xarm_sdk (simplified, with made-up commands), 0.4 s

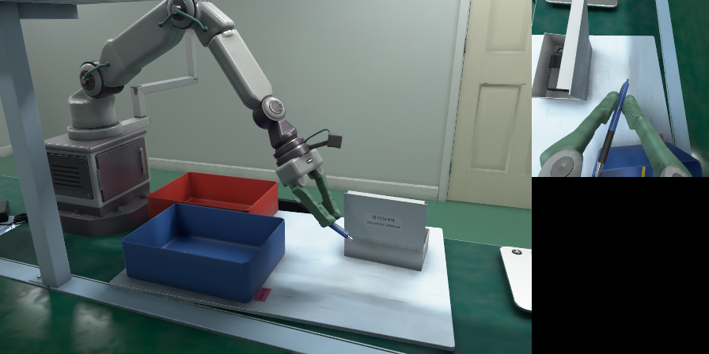R 597 -89 126, 56 -11 -82, -24 -97 -3, 7. Camera 768 -794 456, -36 87 -33, 93 37 -3
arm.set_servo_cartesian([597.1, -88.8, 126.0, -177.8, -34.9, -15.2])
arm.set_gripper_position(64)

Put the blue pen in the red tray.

arm.set_servo_cartesian([552.5, -51.2, 134.3, -174.8, -33.5, -5.7])
arm.set_gripper_position(0)
